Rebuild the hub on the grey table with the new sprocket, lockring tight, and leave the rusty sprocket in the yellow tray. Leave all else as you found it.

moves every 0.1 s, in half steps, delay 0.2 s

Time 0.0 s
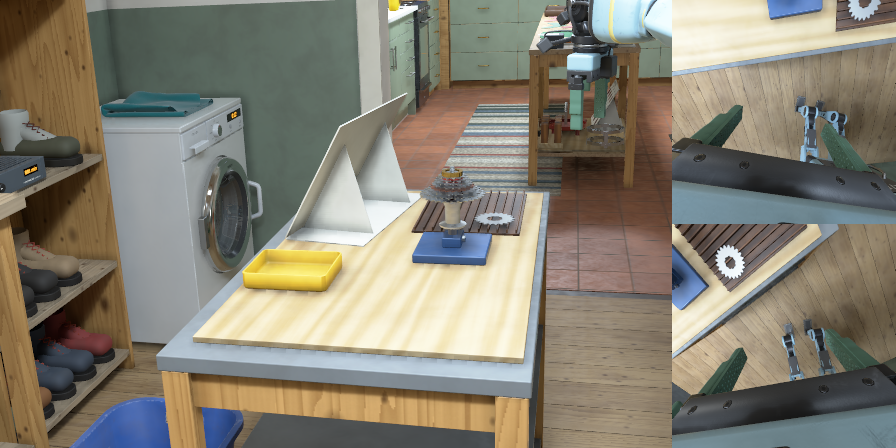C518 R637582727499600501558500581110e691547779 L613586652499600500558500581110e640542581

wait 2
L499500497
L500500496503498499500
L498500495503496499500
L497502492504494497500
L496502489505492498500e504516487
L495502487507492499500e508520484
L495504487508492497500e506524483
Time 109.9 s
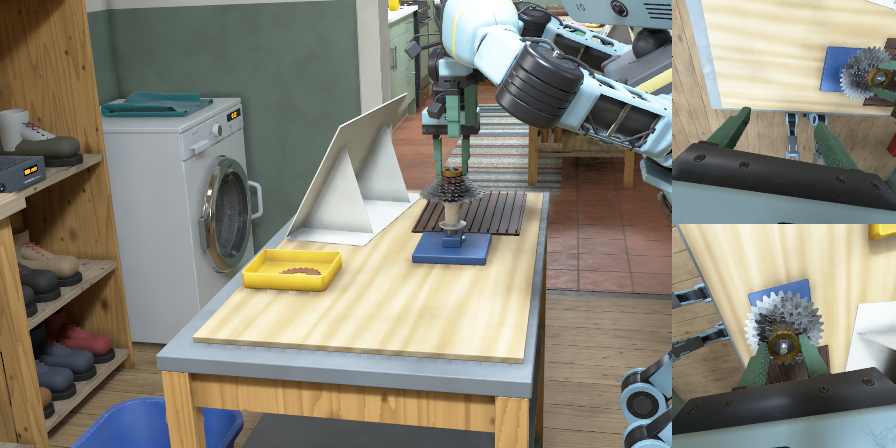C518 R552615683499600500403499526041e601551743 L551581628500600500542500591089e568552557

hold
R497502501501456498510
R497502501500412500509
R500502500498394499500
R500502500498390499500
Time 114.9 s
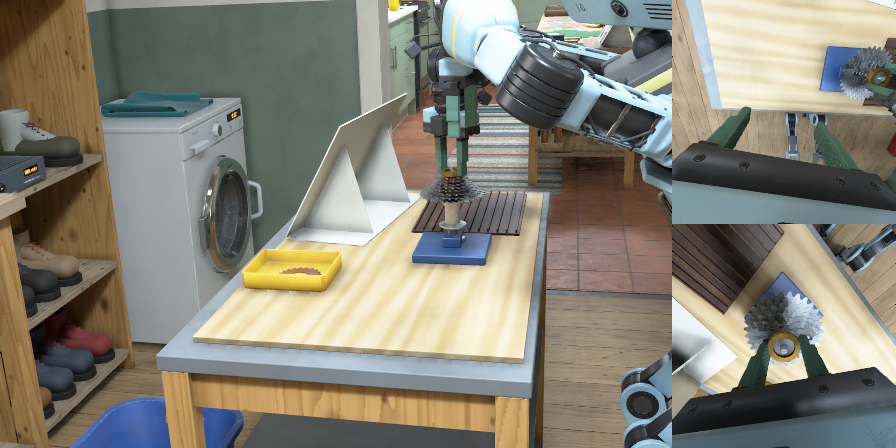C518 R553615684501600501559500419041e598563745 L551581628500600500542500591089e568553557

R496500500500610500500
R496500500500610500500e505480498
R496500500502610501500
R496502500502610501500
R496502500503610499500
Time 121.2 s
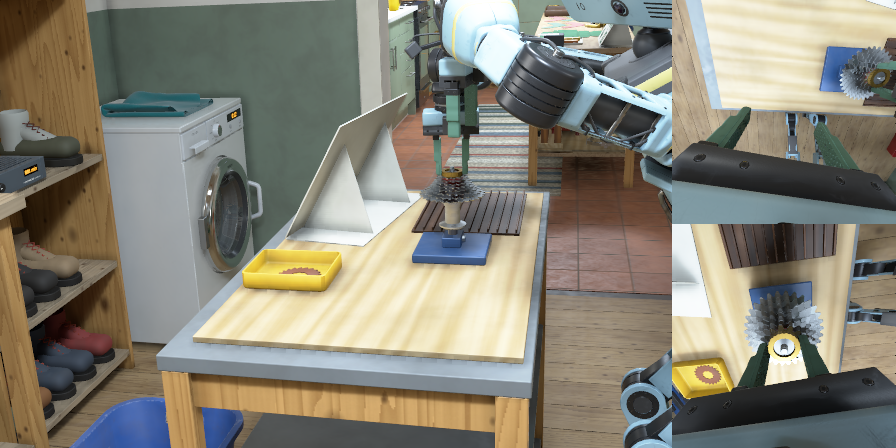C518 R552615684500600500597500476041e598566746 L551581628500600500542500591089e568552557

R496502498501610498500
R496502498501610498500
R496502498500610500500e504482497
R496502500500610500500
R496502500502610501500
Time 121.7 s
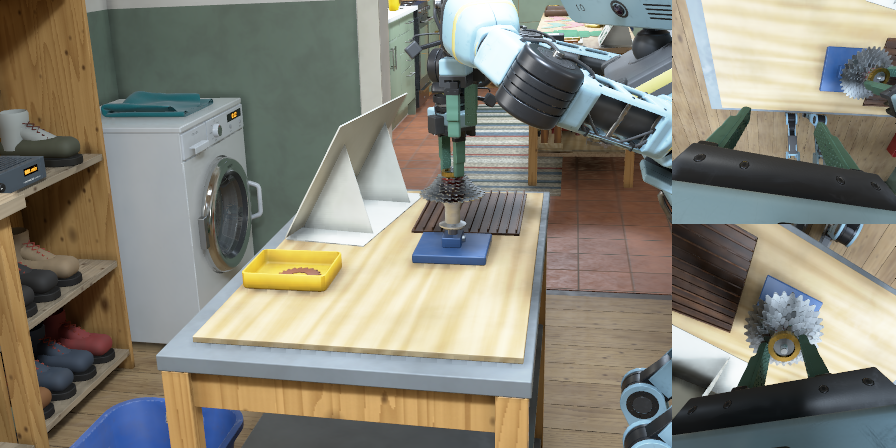C518 R553615683501600500530500405041e598563745 L551581628500600500542500591089e568553557

R496502500502610501500
R496502500502610501500
R497502501503610499500
R497502501503610499500e504480493
R497502501503610499500
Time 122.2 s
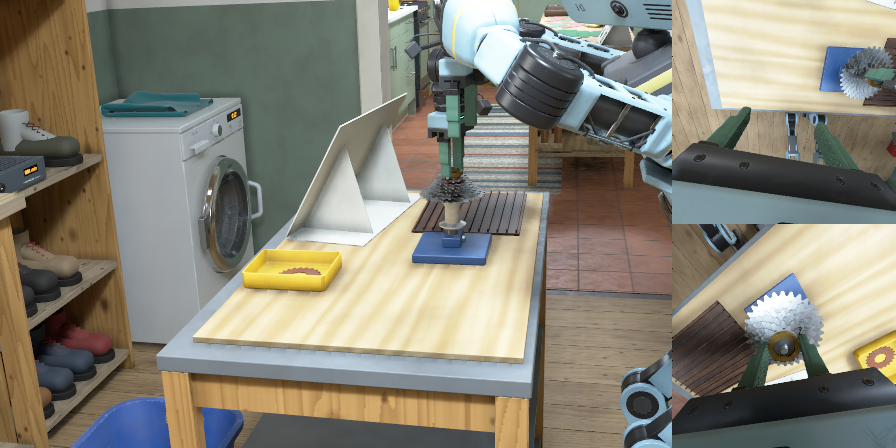C518 R553615683500600499434500425041e599559745 L551581628500600500542500591089e568553557

R497502501503610499500
R497502501501602498500
R497502501500564500500
R497502501500524500500
hold
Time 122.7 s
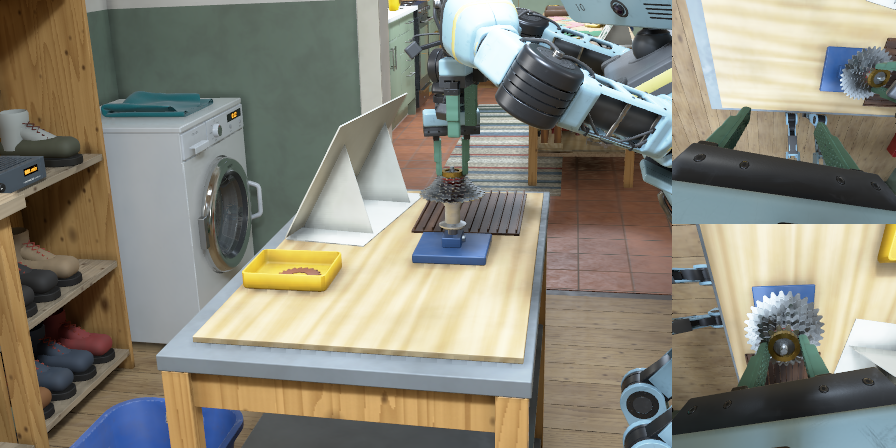C518 R552615683500600500401500515041e600554744 L551581627500600500542500591089e568552557

hold
R497502501500456500510e498502499
R497502501500412500509
R500502500500394500500
R502500501500394500500
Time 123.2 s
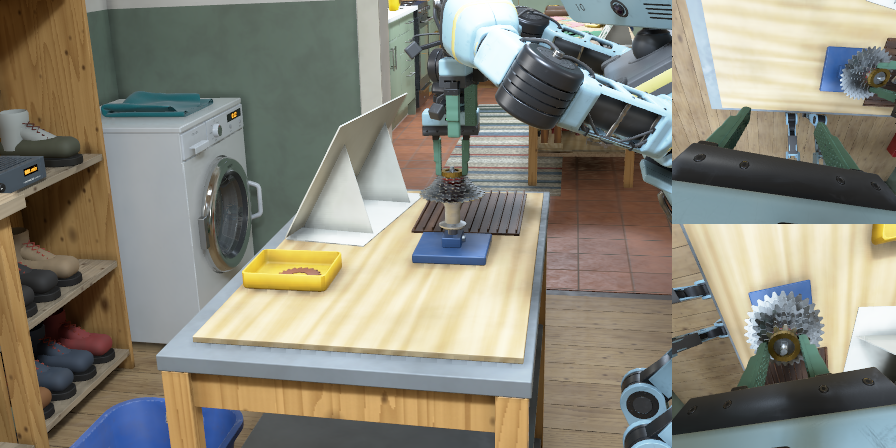C518 R552615683500600500401500513048e600553743 L551581627500600500542500591089e568552557

R501500498499394502500
R500500500499394502500
R500500500500394500500
R500500500500394500500
R500500500498394499500e497510501
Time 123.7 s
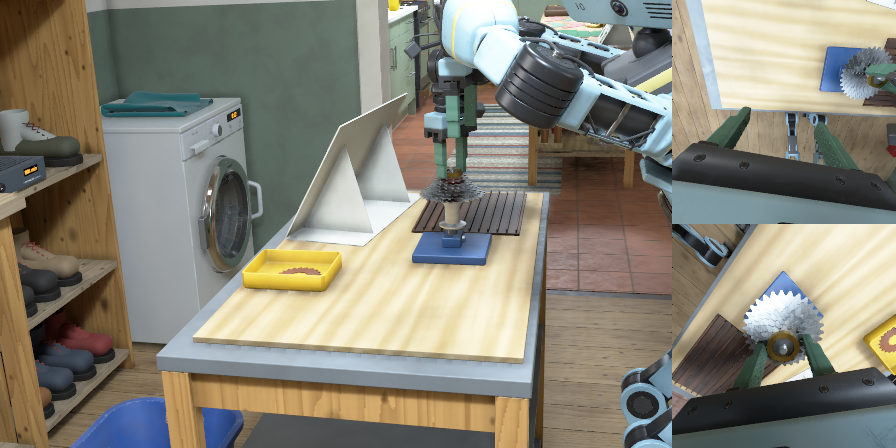C518 R552615683500600500434500425050e599559745 L551581627500600500542500591089e568552557

R500500500498394499500
R500500500499394502500
R500500500499394502500
R500500500500394500500
R500500500500396500500
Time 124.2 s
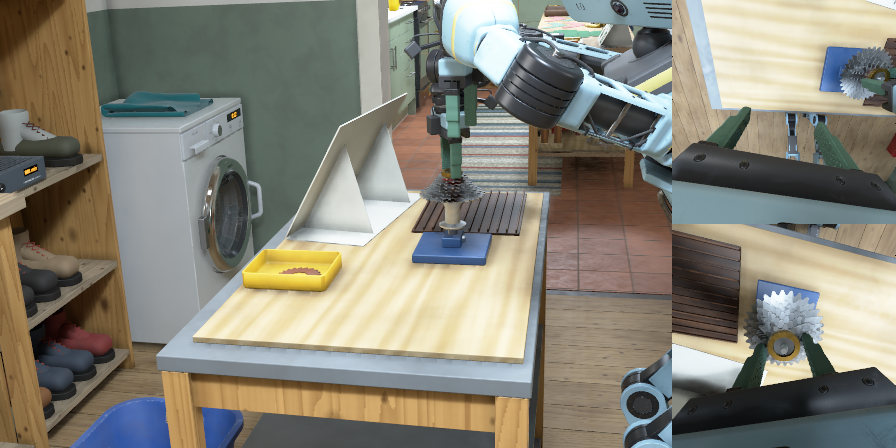C518 R552615683500600500527500404050e598563745 L551581628500600500542500591089e568552557

R500500500497394501500
R500500500497394501500e499506502
R500502500500394500500
R500500500500394500500
R500500500500394500500
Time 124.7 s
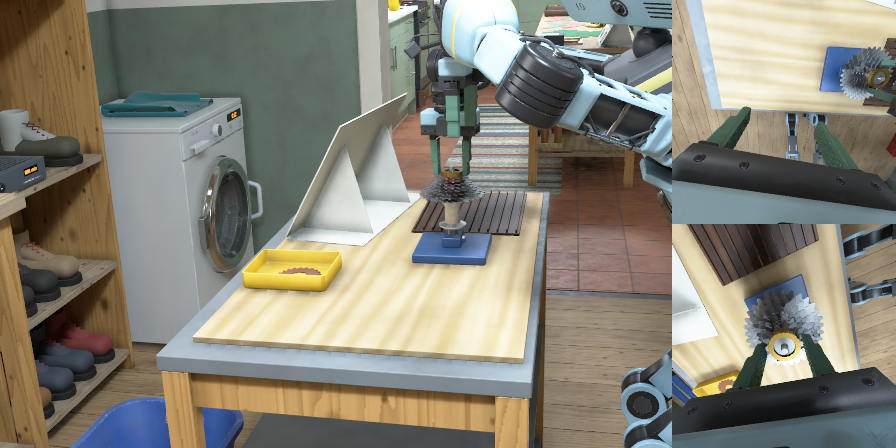C518 R552615684500600500598500479050e597566746 L551581628500600500542500591089e568552557

R500498500499394502500
R500500500497394501500 L500500500
R500500500498394499500
R500500500500394500500
R500500500499394502500e498504499
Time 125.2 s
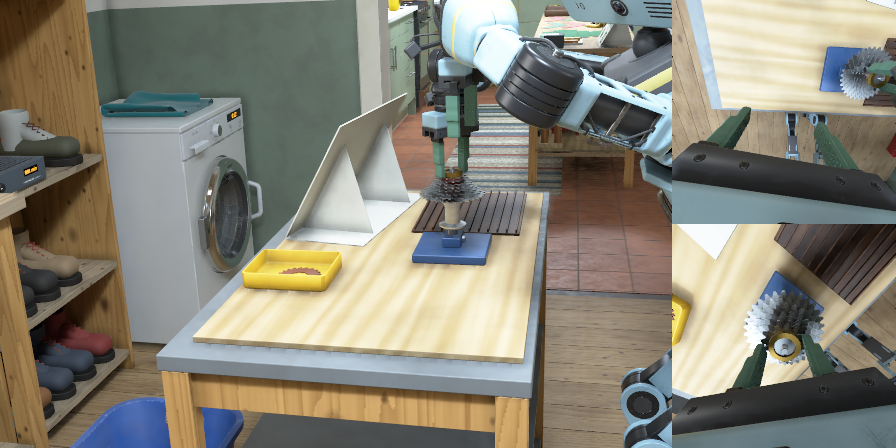C518 R552615683500600500571500570050e597570746 L551581628500600500542500591089e568552557

R500500500499396502500
R500500500500396500500
R500500500500394500500
R500500500500400500500
R500500500500438500500
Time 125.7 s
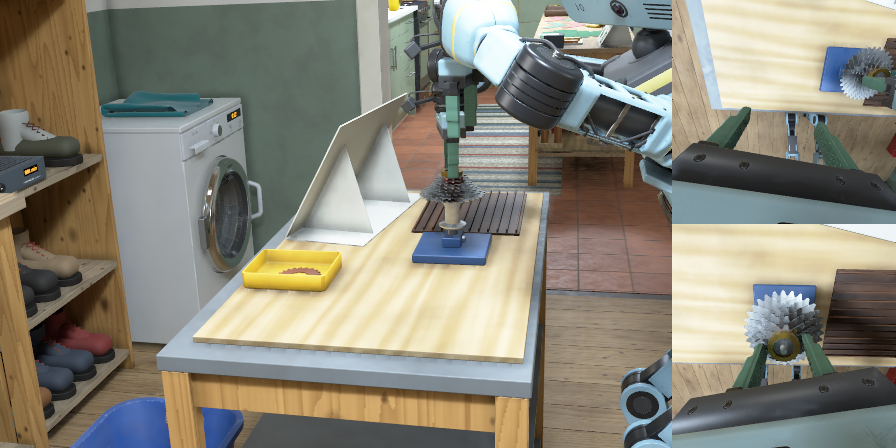C518 R552615683500600500491500600050e596571746 L551581628500600500542500591089e568552557

R498500499500486500460
R500500500500538500460e502488501
R500500500500578500460
R499500502500596500490
R500500500501600498490
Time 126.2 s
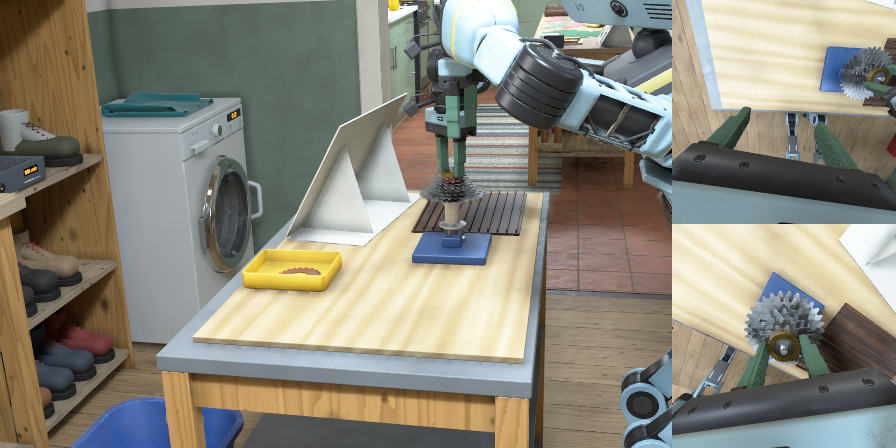C518 R552615683500600500465500593042e596571746 L551581627500600500542500591089e568553557

R500500500501600498490
R500500500503602499500
R500500500503602499500
R500500500503600499500
R500500500503600499500
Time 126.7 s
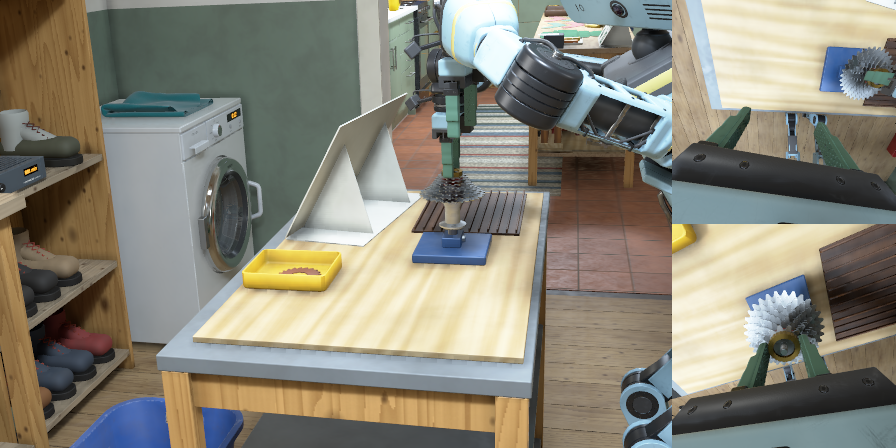C518 R552615684500600500546500589042e597570746 L551581628500600500542500591089e568553557

R500500500501600498500e500486496
R498500499501602498500
R499500497501602498500
R499500497501602498500
R498500499501600498500
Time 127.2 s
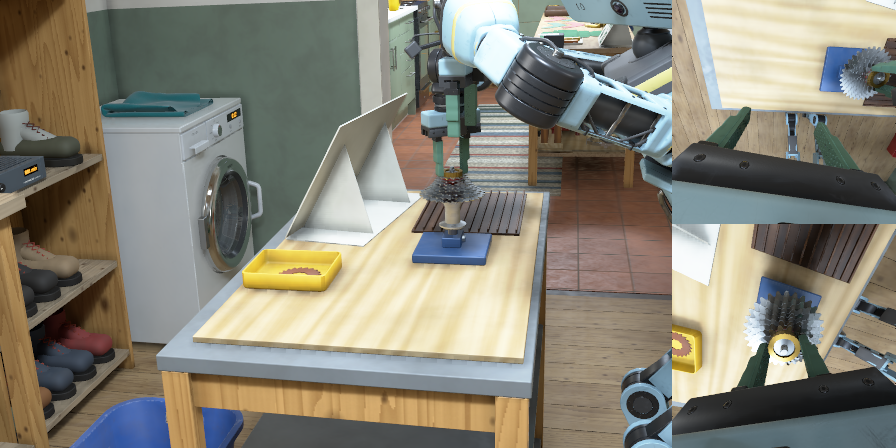C518 R552615684500600500598500517042e597567746 L551581628500600500542500591089e568552557

R498500499501602498500e502484496
R496500498500602500500
R496500498500602500500
R497500501501596498500
R499500502500562500500
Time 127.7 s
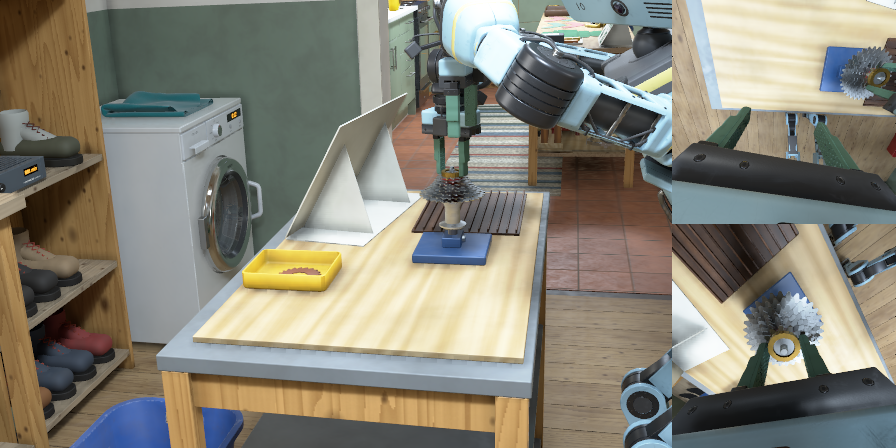C518 R552615683500600500573500432042e598564746 L551581627500600500542500591089e568552557

hold
hold
hold
R500500500501530498500
R500502500501556498500
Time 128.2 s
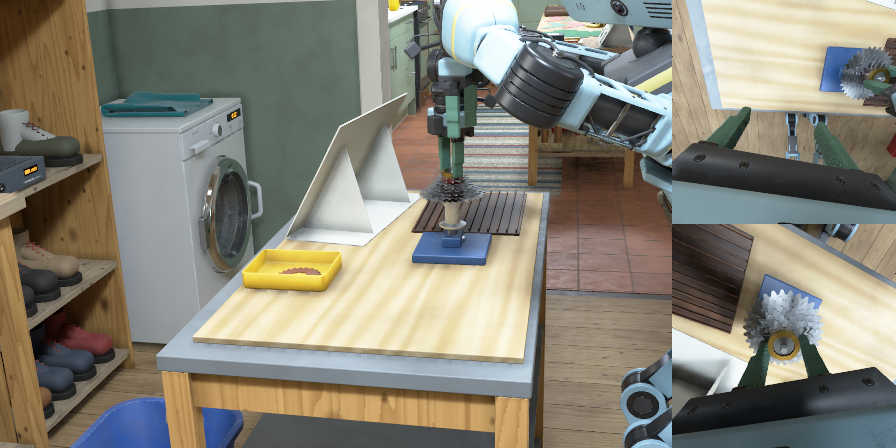C518 R552615683500600500536500407041e598563746 L551581627500600500542500591089e568552557

R500502500501566498500
R500502500502568501500
R500502500502568501500e504484497
R500502500501568498500
R500502500501568498500
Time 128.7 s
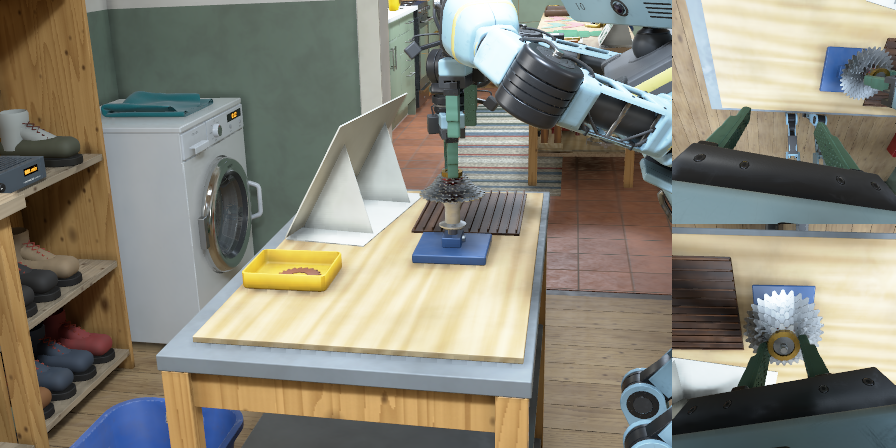C518 R552615683500600500487500401041e598561745 L551581628500600500542500591089e568552557

R500502500500568500500
R500502500500568500500
R501502498501568498500
R501502498501568498500
R499502497501568498500
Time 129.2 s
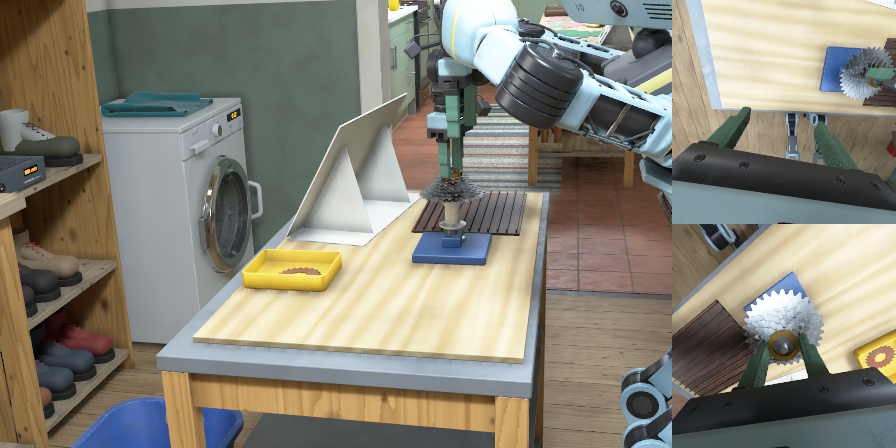C518 R552615684500600500433500426041e599559745 L551581628500600500542500591089e568553557

R498500499500568500500
R498500499500564500500
R498500499500542500500
hold
hold
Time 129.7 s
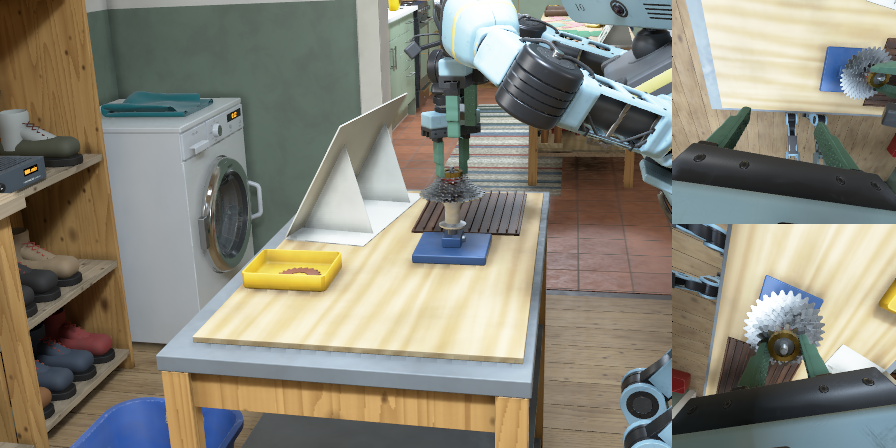C518 R552616683500600500404500470041e599557744 L551581628500600500542500591089e568553557

R498500499500504500519
hold
hold
hold
R500498500
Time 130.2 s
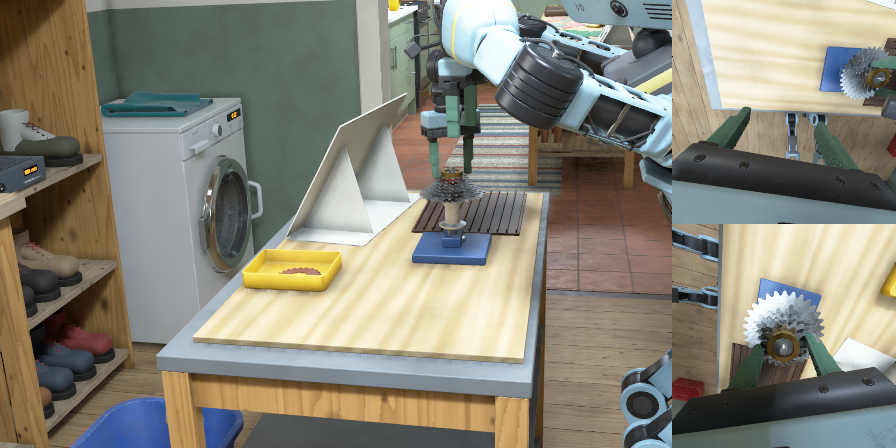C518 R552616683500600500403500478060e599556744 L551581627500600500542500591089e568553557

R500484500e504486497
R500468500
R501448503
R504434506
R511428514
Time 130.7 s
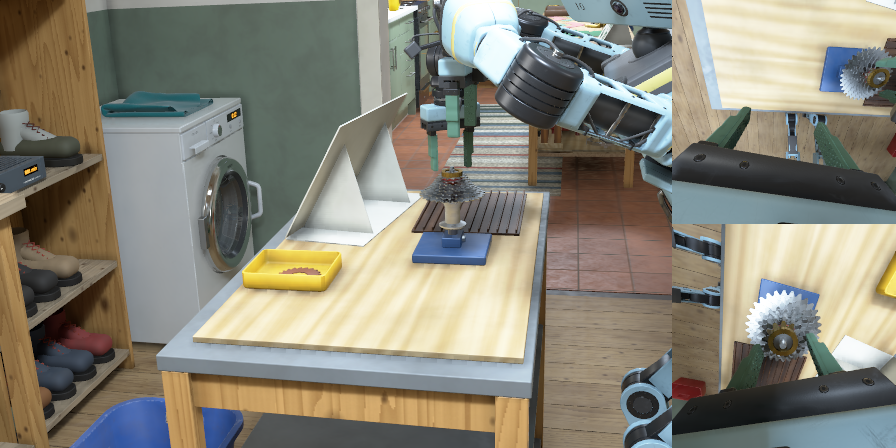C518 R552609683500600500402500478060e601553744 L551581627500600500542500591089e568552557

R521436526
R532450543
R542460554
R546472561
R547480559
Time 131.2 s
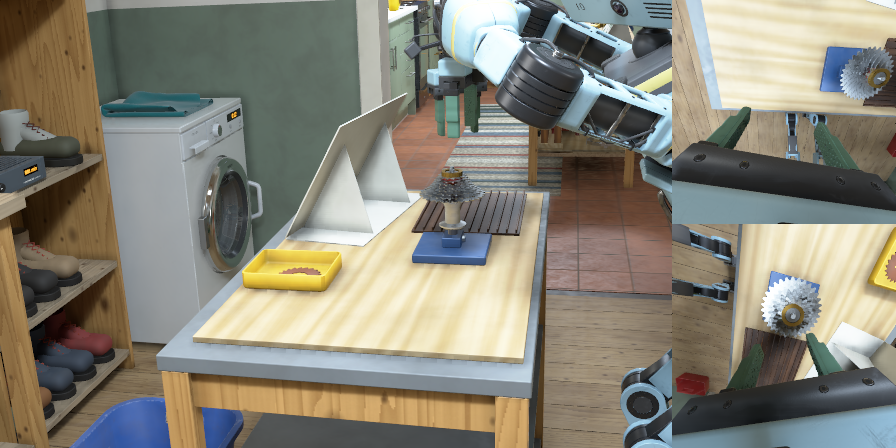C518 R558595691500600500402500478060e606547748 L551581627500600500542500591089e568552557

R538488545
R523492529
R511496514
hold
hold
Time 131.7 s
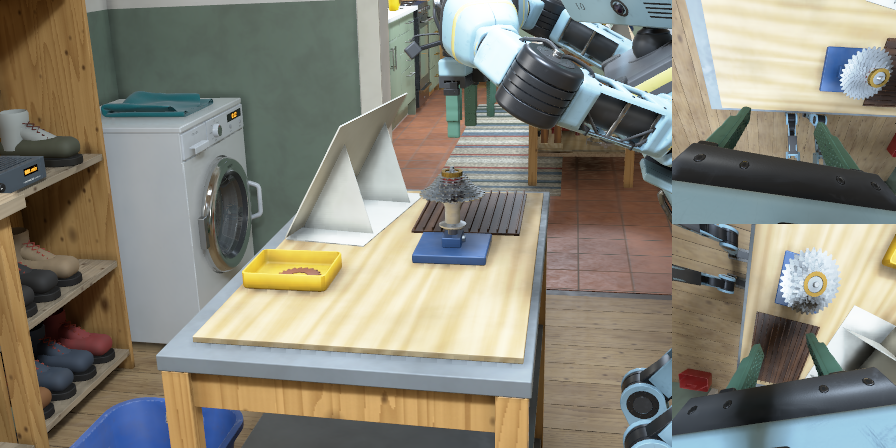C518 R567590703500600500402500478060e616545761 L551581628500600500542500591089e568552557

hold
hold
hold
hold
hold
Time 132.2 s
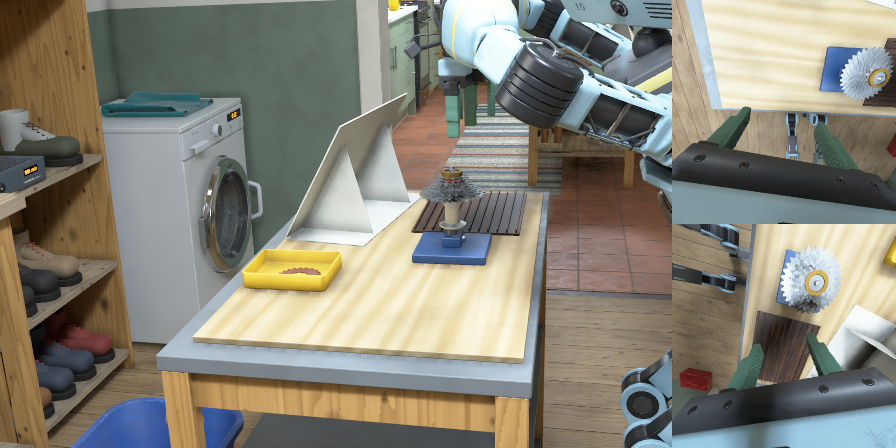C518 R568590703500600500402500478060e616545762 L551581627500600500542500591089e568552557

hold
hold
hold
hold
hold
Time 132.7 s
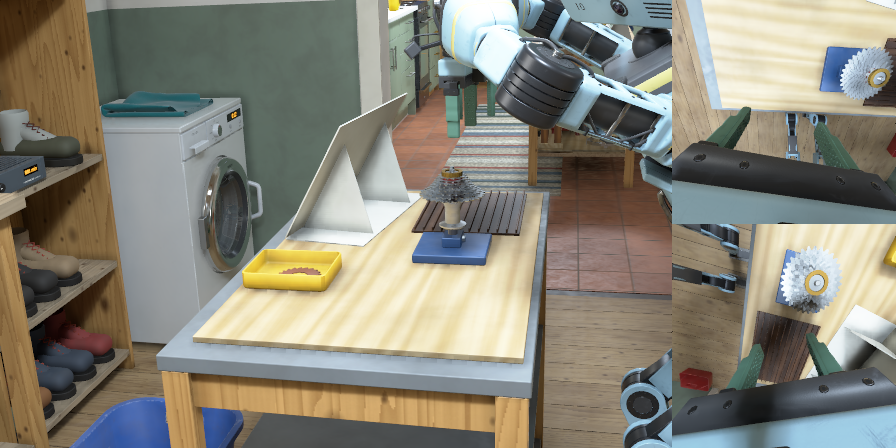C518 R567590703500600500402500478060e616545762 L551581627500600500542500591089e568552557

done
